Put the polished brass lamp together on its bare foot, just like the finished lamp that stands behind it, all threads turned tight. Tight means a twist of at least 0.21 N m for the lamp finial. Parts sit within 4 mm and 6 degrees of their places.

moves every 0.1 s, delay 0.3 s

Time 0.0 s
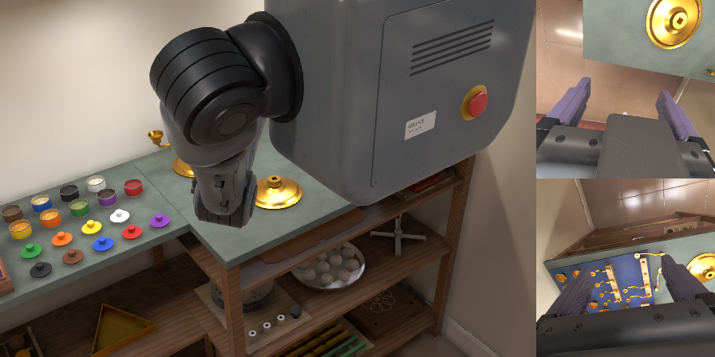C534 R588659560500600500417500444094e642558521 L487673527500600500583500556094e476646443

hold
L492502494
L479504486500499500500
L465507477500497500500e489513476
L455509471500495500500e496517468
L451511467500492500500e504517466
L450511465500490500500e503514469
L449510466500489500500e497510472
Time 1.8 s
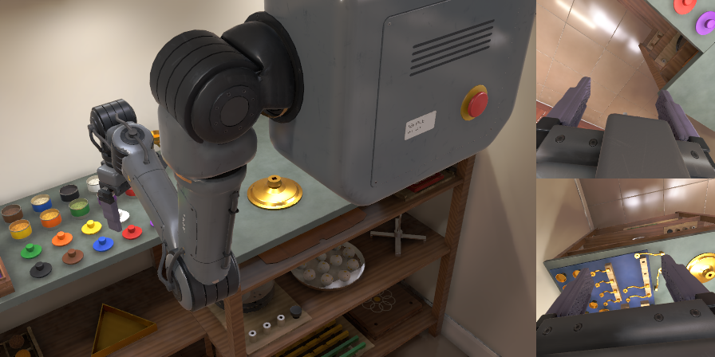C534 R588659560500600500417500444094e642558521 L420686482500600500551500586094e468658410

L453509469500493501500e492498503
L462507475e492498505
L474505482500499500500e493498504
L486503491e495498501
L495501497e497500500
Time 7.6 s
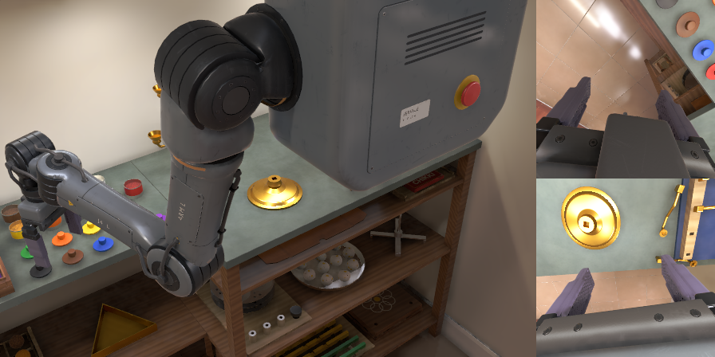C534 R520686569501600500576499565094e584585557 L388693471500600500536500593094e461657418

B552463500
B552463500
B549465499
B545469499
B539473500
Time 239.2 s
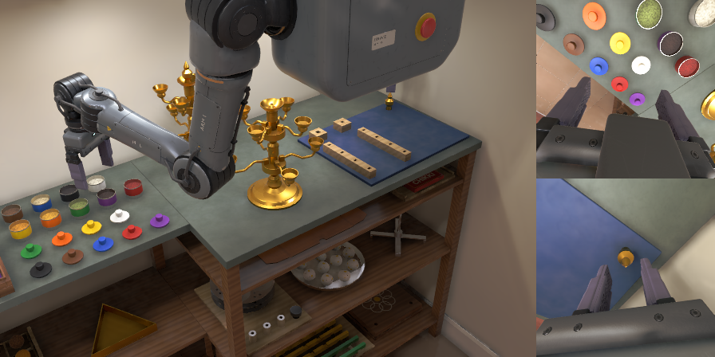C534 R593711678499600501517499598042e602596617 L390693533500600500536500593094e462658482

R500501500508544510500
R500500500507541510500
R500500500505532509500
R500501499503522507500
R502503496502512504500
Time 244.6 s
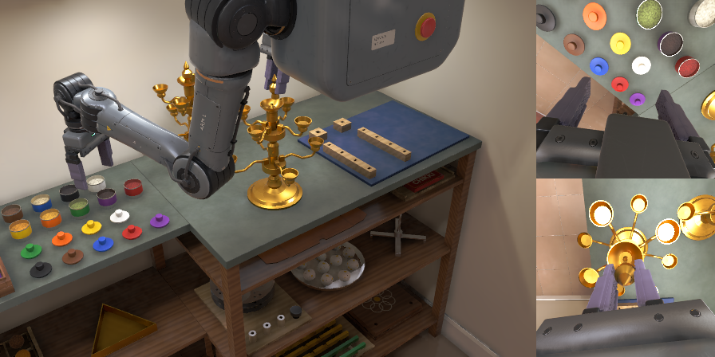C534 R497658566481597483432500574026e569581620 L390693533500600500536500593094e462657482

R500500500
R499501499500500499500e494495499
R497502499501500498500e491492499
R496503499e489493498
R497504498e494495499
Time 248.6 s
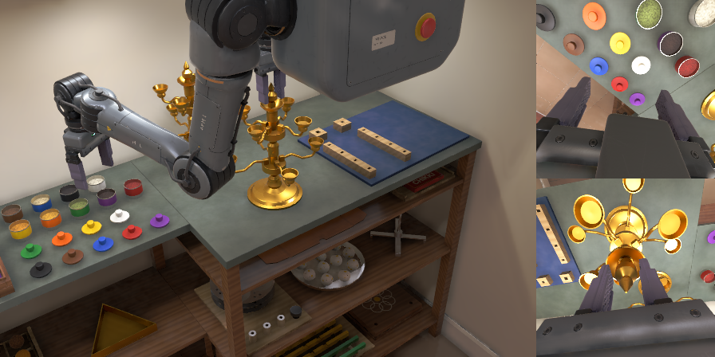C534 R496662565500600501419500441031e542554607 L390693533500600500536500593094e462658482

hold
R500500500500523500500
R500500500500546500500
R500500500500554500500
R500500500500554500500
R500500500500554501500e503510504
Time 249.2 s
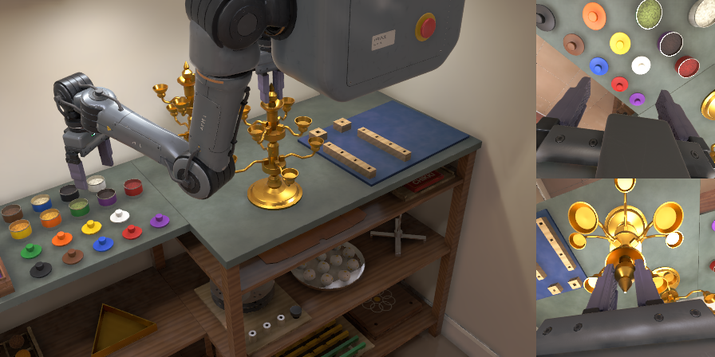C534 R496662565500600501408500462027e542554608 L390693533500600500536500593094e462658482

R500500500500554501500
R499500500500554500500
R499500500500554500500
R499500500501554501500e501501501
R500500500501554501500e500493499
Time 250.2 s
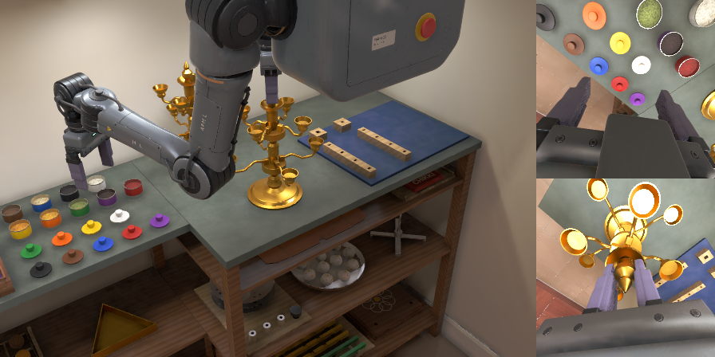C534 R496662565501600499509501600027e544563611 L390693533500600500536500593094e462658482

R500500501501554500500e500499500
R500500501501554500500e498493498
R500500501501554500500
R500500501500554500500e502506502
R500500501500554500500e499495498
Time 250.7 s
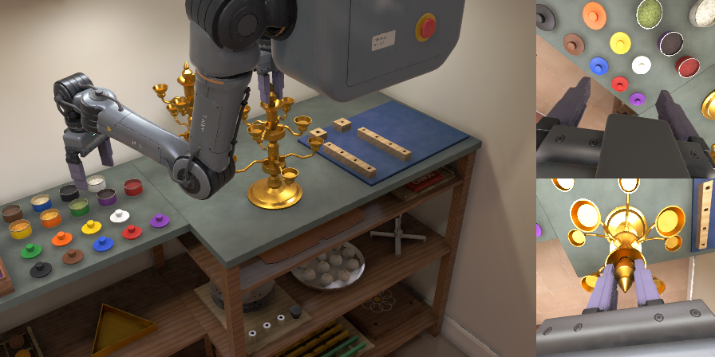C534 R496662565500600499590500545027e545563611 L390693533500600500536500593094e462658482

R500500501500554500500
R500500500501554500500e499504500
R500500500501554500500e499503501
R500500501500554500500e498495498
R500500501500554500500
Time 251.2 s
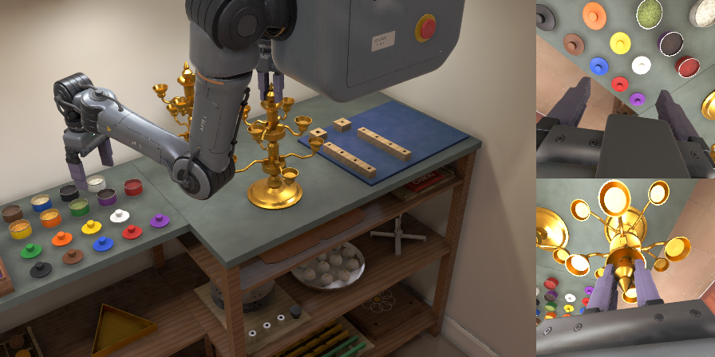C534 R496662565500600499584500446027e545563611 L390693533500600500536500593094e462658482

R500500501500554500500e501505501
R500500501500554500500
R500500501500550500500
R500500500501531500500
R500500500501511500500
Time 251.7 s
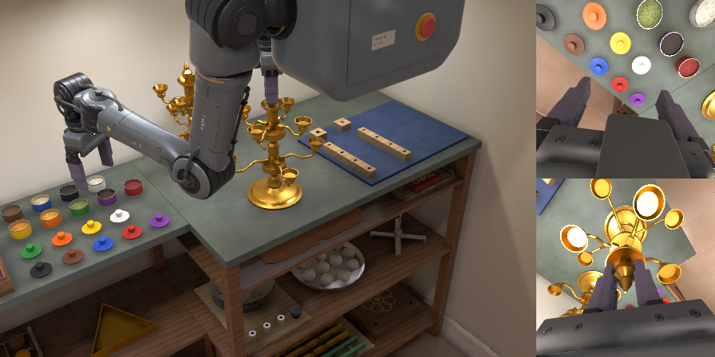C534 R496662565500600500498500400027e545564611 L390693533500600500536500593094e462658482

hold
R501500501500500500500
hold
hold
R500500500501500500511
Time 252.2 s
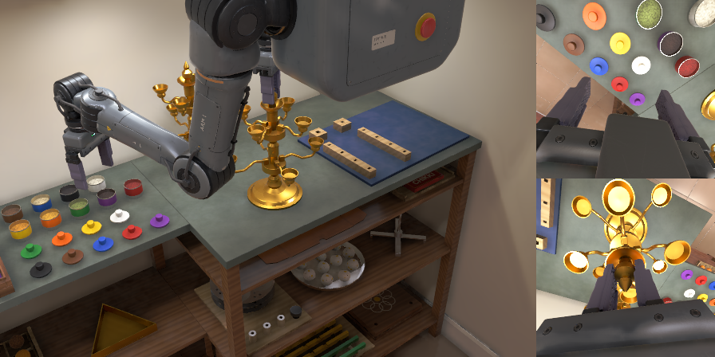C534 R496662565500600500461500408027e545567612 L390693533500600500536500593094e462658482

hold
hold
R501500501500500500500
hold
R500500500
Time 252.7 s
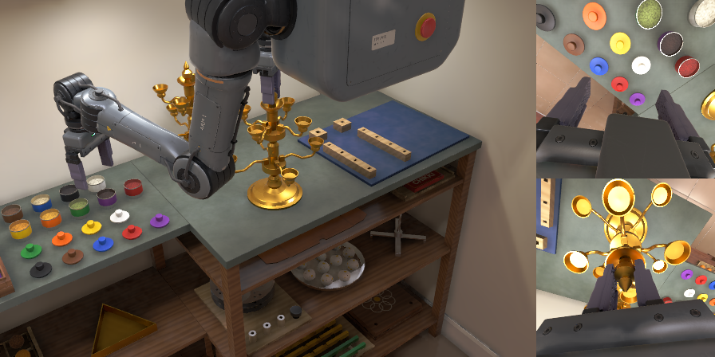C534 R496662565500600500461500408027e545567612 L390693533500600500536500593094e462658482

R499500499500489500500
R500500500500466500500e498490498
R500500500500449500500
R499499500500443500500
R500500500500442500500e497490496
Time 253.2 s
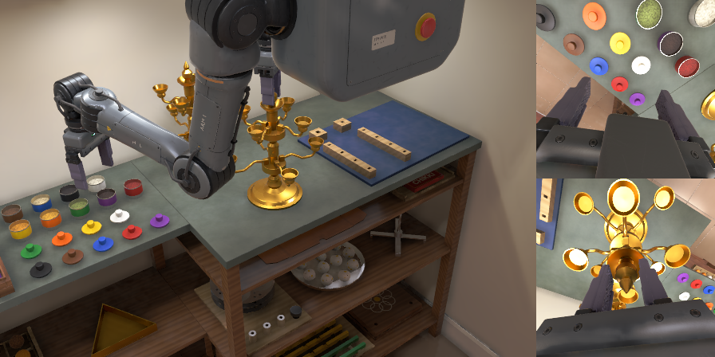C534 R496663565500600500474500404038e545567612 L390693533500600500536500593094e462658482

R500500500500442500500
R500500500500442500500e498486496
R500500500500442500500
R500499500500442500500
R500499500500442500500e497488495
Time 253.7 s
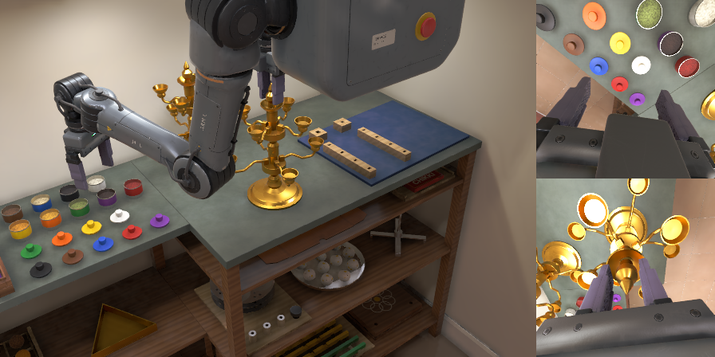C534 R496662565500600500573500431038e544561611 L390693533500600500536500593094e462657482

R500500500500442500500
R500500500500442500500e496487494
R501500500500442500500
R501500500500442500500
R500500500500442500500e495485491
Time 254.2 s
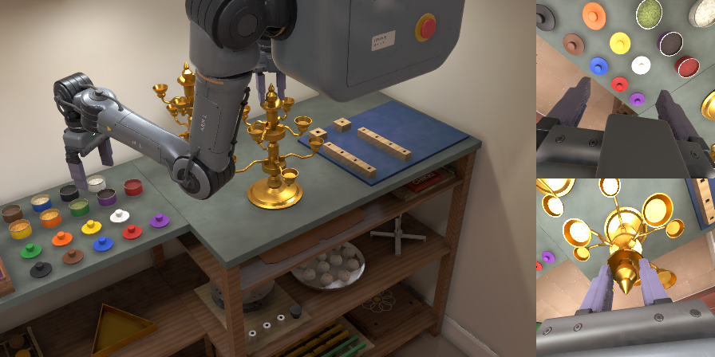C534 R496662565500600500594500534038e542554608 L390693533500600500536500593094e462658482

R500500500500442500500
R500500500500442500500
R500500500500442500500
R500500500500442500500e495487490
R499500500500442500500
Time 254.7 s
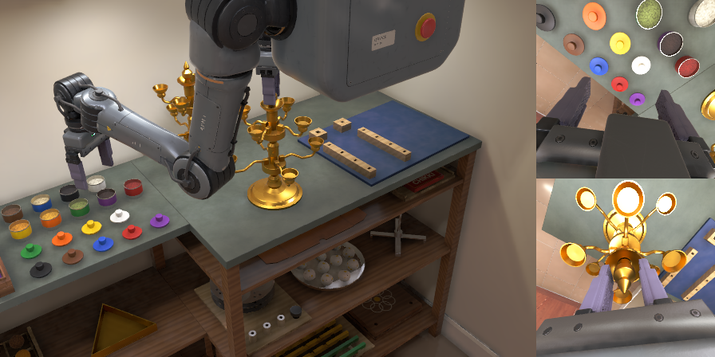C534 R496662565500600500512500599038e540547604 L390693533500600500536500593094e462658482

R500500500500442500500
R500499500499442500500e495487488
R500500500500442499500
R500500500500442500500
R500500500499442500500
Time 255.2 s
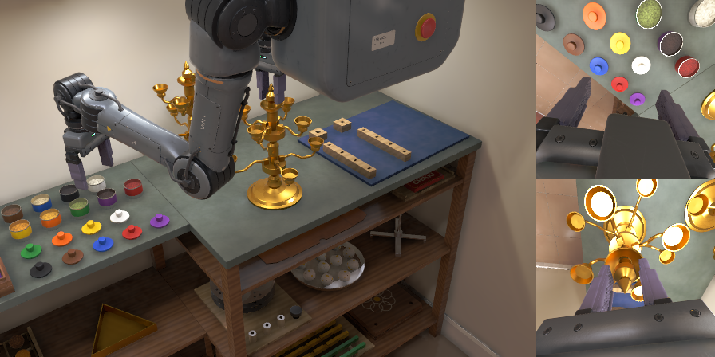C534 R496663565500600500417500555038e537541599 L390693533500600500536500593094e462658482

R500500500500442500500
R499500500500453500493e495489487
R500500500500476500500
hold
hold
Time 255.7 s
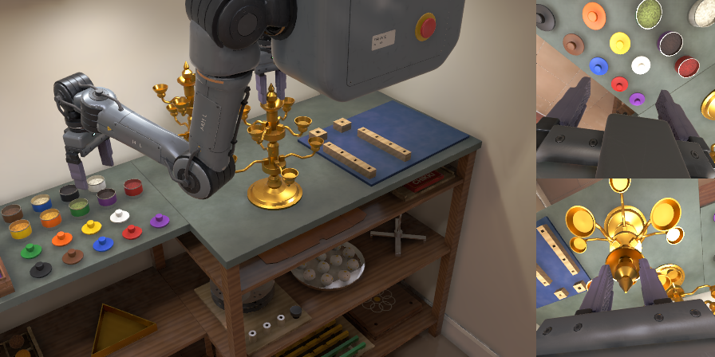C534 R496662565500600500412500452038e534534592 L390693533500600500536500593094e462658482

hold
R500500500500500500493
hold
R501500500500500500493
hold
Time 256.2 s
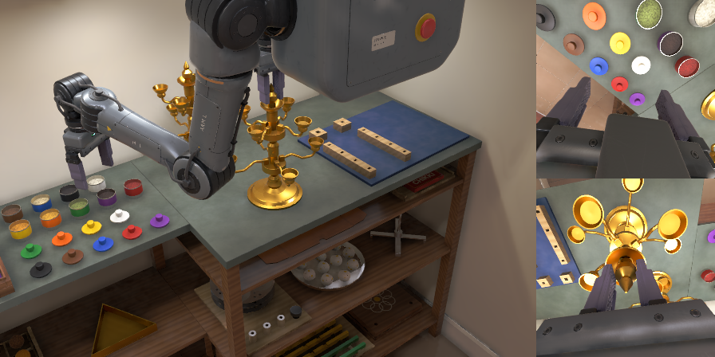C534 R496662565500600500419500442027e534532590 L390693533500600500536500593094e462658482

R500500500500500499493
hold
R501500500500500500500
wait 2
R500500500500522499500
R500500500500545500500
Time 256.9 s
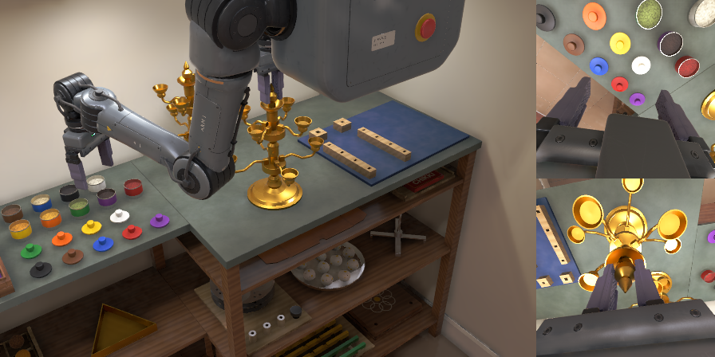C534 R496662565500600500419500442027e534532590 L390693533500600500536500593094e462658482

R501500500500552500500
R500500500500552500500
R500500500500553500500e504509510
R500500500500553500500
R500500500500553500500
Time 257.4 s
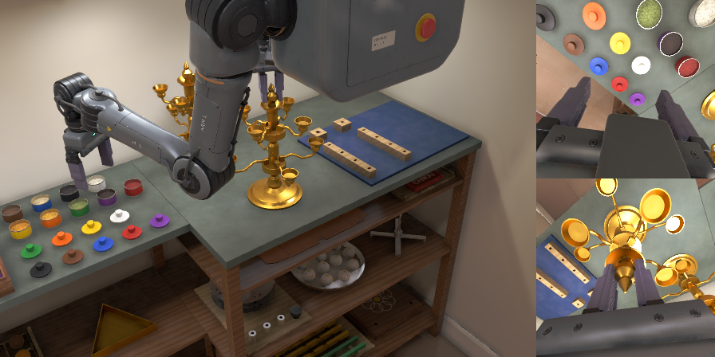C534 R496662565500600500400500491027e535536594 L390693533500600500536500593094e462658482

R500500500500553500500
R499500500500552500500e504510508
R499500500500552500500
R499500500500553500500
R499500501501553501500e504511508
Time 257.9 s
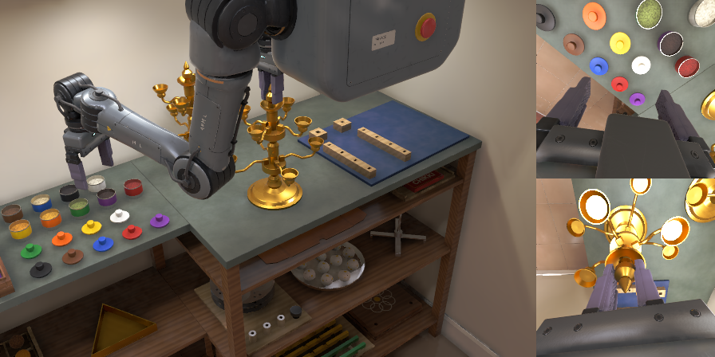C534 R496662565501600500439500579027e538542600 L390693533500600500536500593094e462658482

R499500501501553500500
R500500501500553500500
R500500501501552500500e504510507
R500500500501552500500
R500500500501553500500e502509504
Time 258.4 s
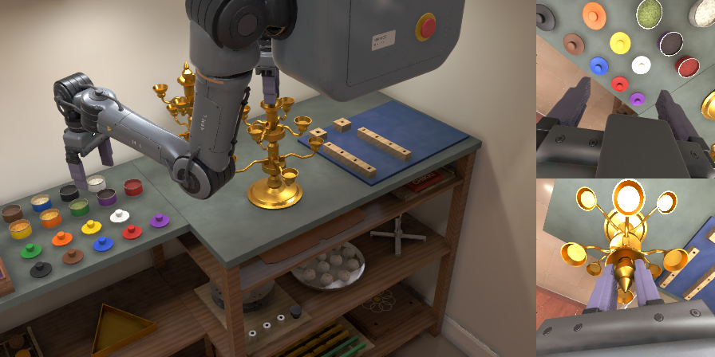C534 R496663565501600499534500594027e540548605 L390693533500600500536500593094e462658482

R500500501500553500500
R500500501500552500500
R500500501501552500500e502509504
R500500501501553500500
R500500501500553500500
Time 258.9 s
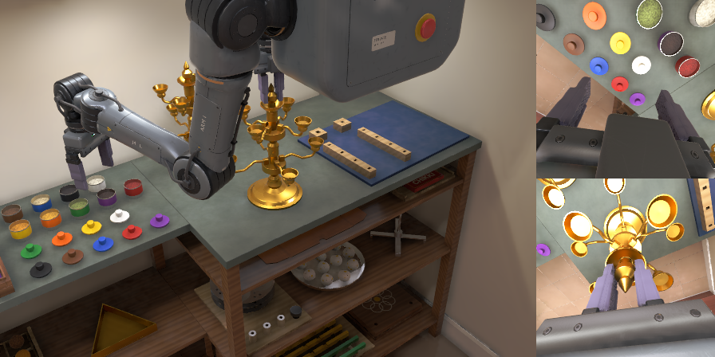C534 R496663565500600499597500523027e542555608 L390693533500600500536500593094e462658482

R500500501500553500500e502510503
R500500500500553500500
R500500500501553500500
R500500501501552500500e501508502
R500500501500553500500
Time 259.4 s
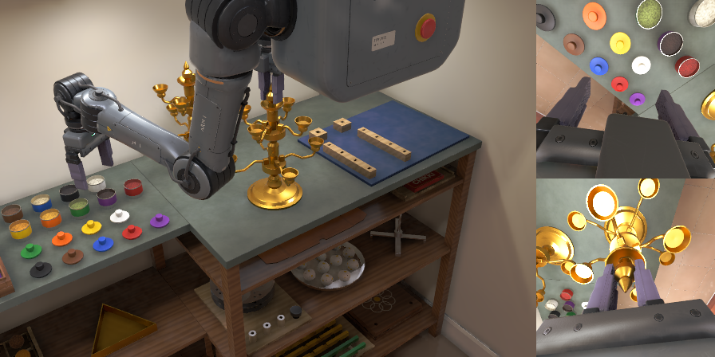C534 R496663565500600499572500430027e544561610 L390693533500600500536500593094e462658482

R500500501500549500500
R500500501501530500500
R500500500501511500500
hold
hold
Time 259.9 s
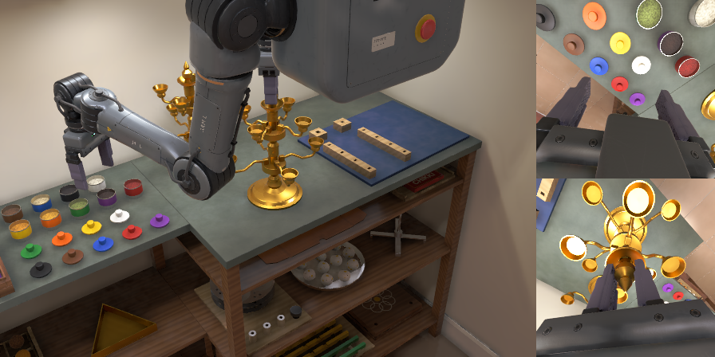C534 R496663565500600500482500402027e545567612 L390693533500600500536500593094e462658482

R500500501500499500511
hold
hold
hold
hold
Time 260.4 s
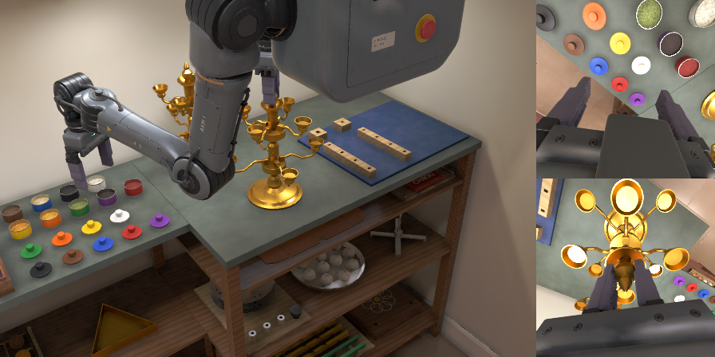C534 R496663565500600500473500404027e545567612 L390693533500600500536500593094e462658482

hold
R500500499500496500500
R500500500500476500500e498493498
R500500500500455500500
R500500500500446500500
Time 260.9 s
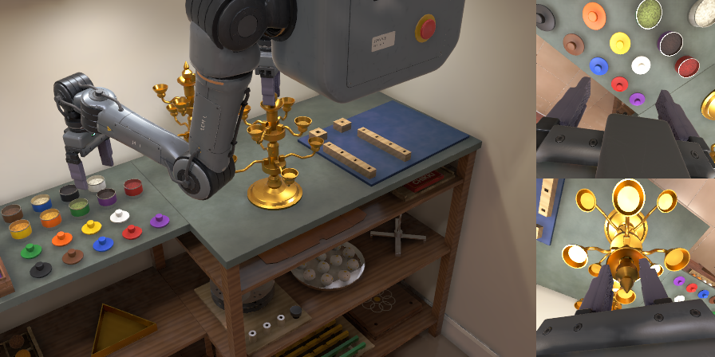C534 R496663565500600500473500404038e545567612 L390693533500600500536500593094e462658482

R501500500500444500500e497489496
R500499500500443500500
R500500500500443500500
R500500500500443500500e497488496
R500500500500443500500
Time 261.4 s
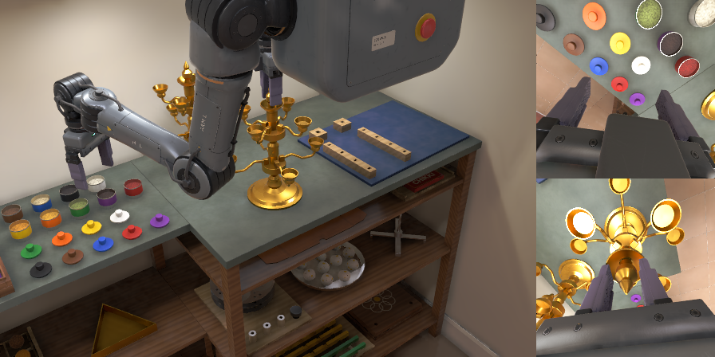C534 R496663565500600500549500413038e544562611 L390693533500600500536500593094e462658482

R500500500500443500500e497486495
R500500500500443500500
R500499500500443500500
R500500499500443500500e496487494
R500500500500444500500
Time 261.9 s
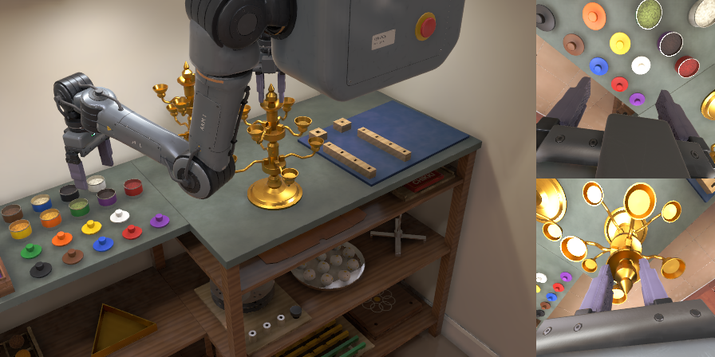C534 R496663565500600500600500502038e542556608 L390693533500600500536500593094e462657482

R500500500500444500500
R500500500500443500500e496487492
R500500500500443500500
R500500501500443500500
R500500500500443500500e495486490
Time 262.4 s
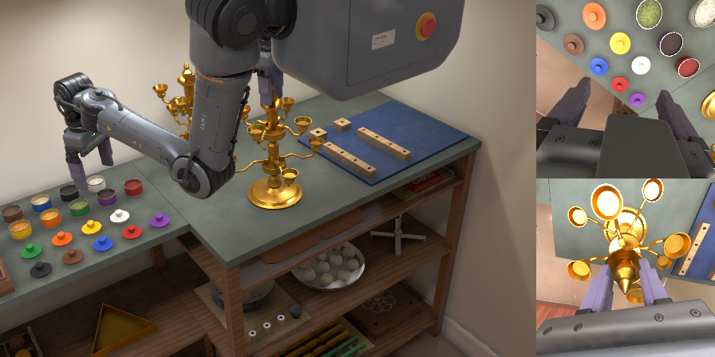C534 R496663565500600500545500589038e540550605 L390693533500600500536500593094e462657482

R500500500500443499500
R500499500500443500500
R500499500499443500500
R500500501500444500500e495487488
R499500500500444500500
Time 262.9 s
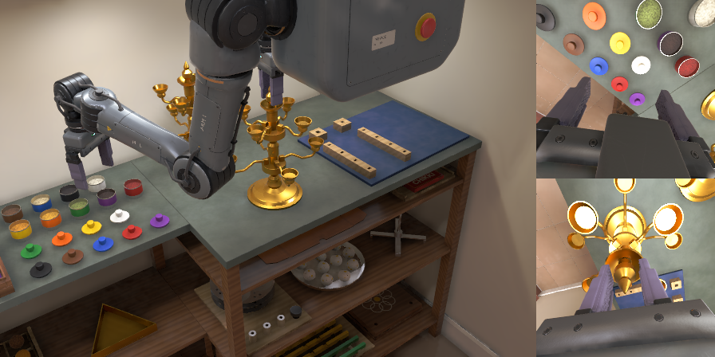C534 R496663565501600501442500582038e537542600 L390693533500600500536500593094e462658482

R500500500500443500500
R501500500500443500500
R500500500500447500493e494489487
R500500500500467499500
hold
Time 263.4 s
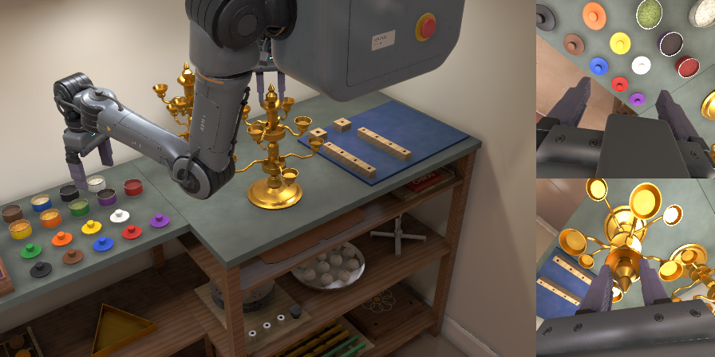C534 R496663565500600500401500488038e535536594 L390693533500600500536500593094e462658482

hold
R500500500500500500493
hold
R500500500500500500493
hold
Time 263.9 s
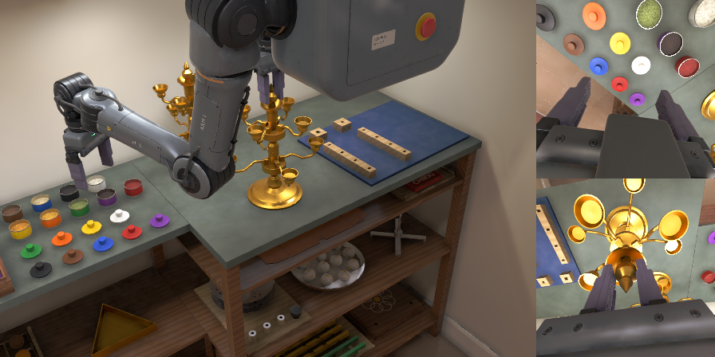C534 R496663565500600500419500441031e533532590 L390693533500600500536500593094e462657482

R500500500500500500493
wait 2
R501500500500522501500
R501500500500545501500
R500500500500552500500
R499500500500552500500e504510510
R500500500500553501500
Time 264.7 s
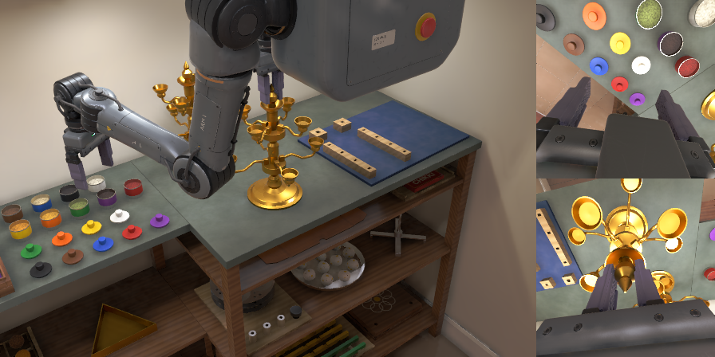C534 R496663565500600501412500452027e534533591 L390693533500600500536500593094e462657482

R500500500500553501500
R499500500500553500500
R499500500500553500500e504510508
R500500500501553501500
R500500500501553501500
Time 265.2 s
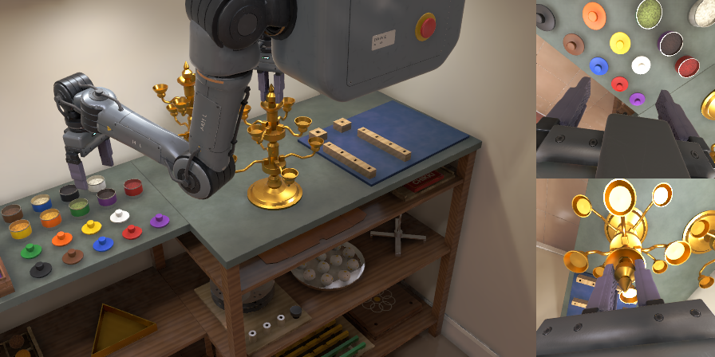C534 R496663565501600500412501548027e537540598 L390693533500600500536500593094e462658482

R499500501501553500500
R499500501500552500500e503509506
R499500501501552500500
R500500501501553500500
R500500501501553500500
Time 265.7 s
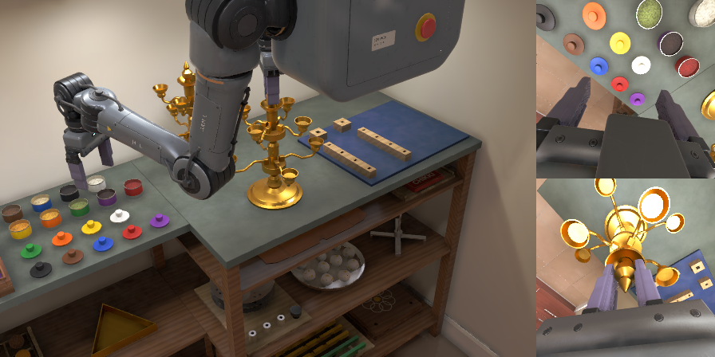C534 R496663565501600499494501600027e539546603 L390693533500600500536500593094e462658482

R500500501501553500500
R499500501501553500500e502511505
R500500501501553500500
R500501500501553500500e501508503
R500501500500552500500
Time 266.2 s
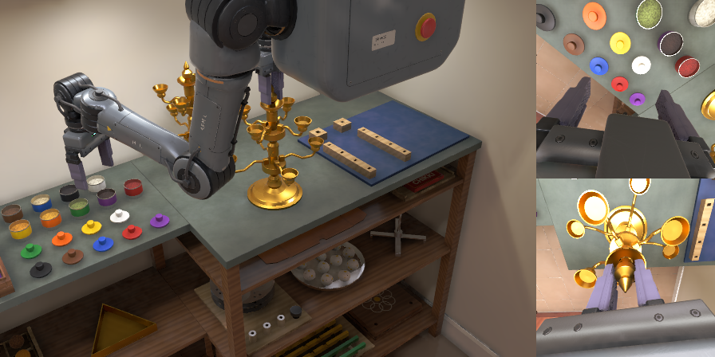C534 R496663565500600499580500559027e542553607 L390693533500600500536500593094e462658482

R500501500500552500500
R500501501500553500500
R500501501500553500500e503510504
R500501501500553500500
R500501500500553500500
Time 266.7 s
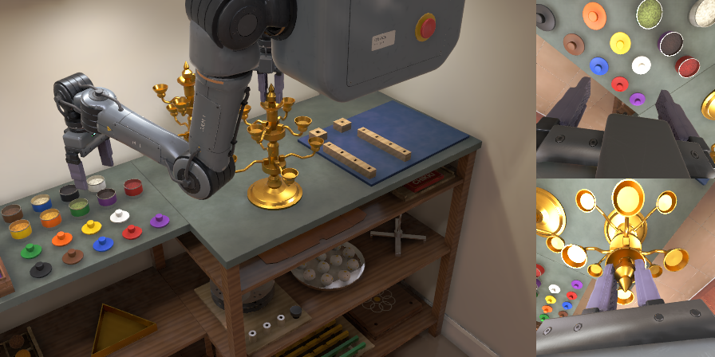C534 R496663565500600500593500464027e543559609 L390693533500600500536500593094e462658482

R500500500500553501500e503509503
R500500501500553501500
R500500501500549500500
R500500500501530500500
R500500500501511500500
